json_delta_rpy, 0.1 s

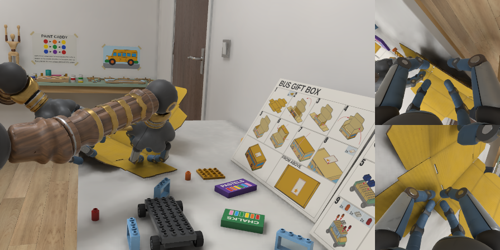R 657 -186 29, 20 66 -72, 81 30 50, 23, tips 0 -21 178, 22 0 179, 1 22 179, -21 -1 179. L 505 -135 47, 69 -17 -70, -68 16 -71, 67, tips 0 47 177, 40 0 178, 0 -39 178, -40 0 178. Base. Camera 191 -1130 371, 53 82 -23, 84 -53 6

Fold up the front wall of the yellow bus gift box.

{"right": {"grip": 0.18}, "left": {"position": {"x": -5.5, "y": -5.4, "z": 0.2}, "grip": 0.12, "thumb": {"thumb_x": 0.0, "thumb_y": -8.0, "thumb_z": -4.0}, "index": {"index_x": -9.8, "index_y": -0.2, "index_z": -6.1}, "middle": {"middle_x": 0.0, "middle_y": 9.5, "middle_z": -6.0}, "ring": {"ring_x": 10.6, "ring_y": 0.0, "ring_z": -6.0}}}
